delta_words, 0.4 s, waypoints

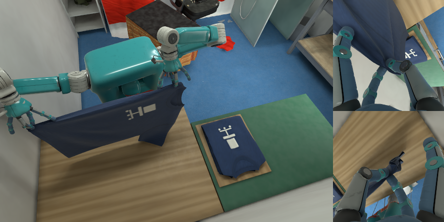R -543 688 331, 13 93 -35, -33 37 87, 0, tips 0 -8 121, 75 0 122, 0 4 119, -84 0 118. L 37 689 551, 14 93 -35, -32 37 87, 2, tips 0 3 123, 75 0 122, 0 -12 123, -75 0 122. Base. Camera 1132, 0 86 50, 100 0 0

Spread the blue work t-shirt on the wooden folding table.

R right 8 up 26 away 3 tipnear 2t500526478i500500500m500468469r500500500 L right 7 up 26 away 3 tipnear 2 tipright 1 close 2t500470472i500500500m500542458r500500500
